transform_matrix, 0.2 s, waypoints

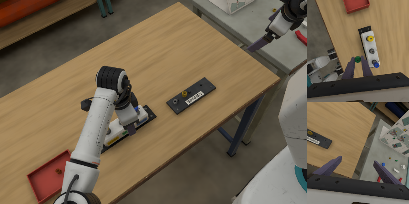R 465 -388 202, 44 -15 -88, 20 -94 27, 128. L 510 169 120, 0 0 -100, 99 -17 0, 24. Base. Camera 126 289 860, 47 -27 -84, -61 -79 -9
right matrix: 0.873 0.203 0.445 0.465 0.297 -0.943 -0.153 -0.388 0.388 0.265 -0.883 0.202; gripper: 0.128
left matrix: 0.172 0.985 0.002 0.510 0.985 -0.172 -0.005 0.169 -0.004 0.003 -1.000 0.120; gripper: 0.024
base: 0.000 0.000 0.000

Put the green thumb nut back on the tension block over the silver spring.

right matrix: 0.872 0.203 0.445 0.466 0.297 -0.943 -0.153 -0.387 0.389 0.265 -0.882 0.202
left matrix: -0.113 0.994 0.003 0.549 0.994 0.113 0.000 0.168 -0.001 0.002 -1.000 0.137; gripper: 0.000
